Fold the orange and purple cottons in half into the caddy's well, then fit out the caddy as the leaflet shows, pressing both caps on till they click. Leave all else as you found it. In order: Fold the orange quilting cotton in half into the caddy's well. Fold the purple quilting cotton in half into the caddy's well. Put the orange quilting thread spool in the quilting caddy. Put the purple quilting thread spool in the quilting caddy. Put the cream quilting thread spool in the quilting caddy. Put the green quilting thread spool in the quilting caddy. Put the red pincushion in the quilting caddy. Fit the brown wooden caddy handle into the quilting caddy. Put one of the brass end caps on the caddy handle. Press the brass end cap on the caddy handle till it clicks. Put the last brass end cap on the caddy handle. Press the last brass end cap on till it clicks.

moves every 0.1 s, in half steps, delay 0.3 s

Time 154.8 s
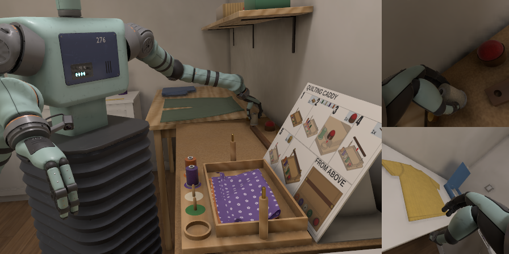C517 R451556352516596480562474426045t513510605i518568605m503568605e376568396 L573596603500600500405500468032t513484605i517438605m503440606e481531587

Lt501487498i500504499m500505499
Lt501489498i500502499m500504499
Lt501490498i500504499
Li500505498
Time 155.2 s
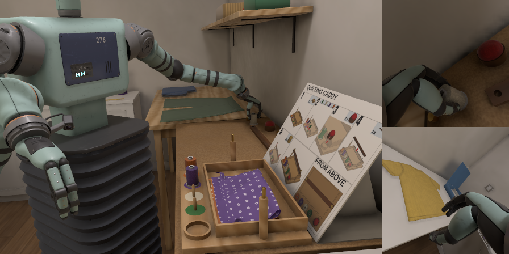C517 R451556352516596479562474426045t513510605i518568605m503568605e376568396 L573596603500600500405500468030t513485605i518442606m503442605e481531587

Lt500490498i500506498m500505498
hold
hold
Lt500489498
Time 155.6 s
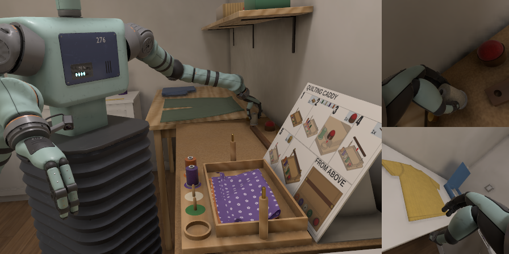C517 R451556352516596480562474426045t513510605i518568605m503568605e376568396 L573596603500600500405500468028t513483604i518442605m503442605e480531587

L497494500
hold
Lt500488498i499506499
hold
hold
